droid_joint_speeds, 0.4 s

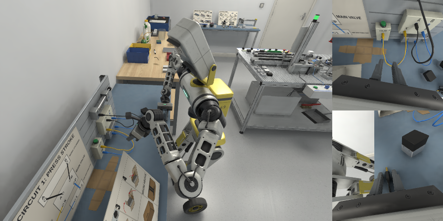R joints 67 94 -131 135 -36 13 -117, 187 -182 17, 19 78 -59, 97 -24 0, 24. L joints 59 51 -49 135 -120 87 43, 421 134 216, 54 -29 -79, -47 -88 0, 24. Torso joints 398. Base. Camera 374 718 834, -17 -76 -62, -98 20 2

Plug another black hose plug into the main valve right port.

[-0.05, 0.00, 0.05, 0.01, -0.12, -0.01, 0.12, 1.00, 0.00, 0.00, 0.00, 0.00, 0.00, 0.00, 0.00, 0.78, 0.000, 0.000, 0.000, 0.000]
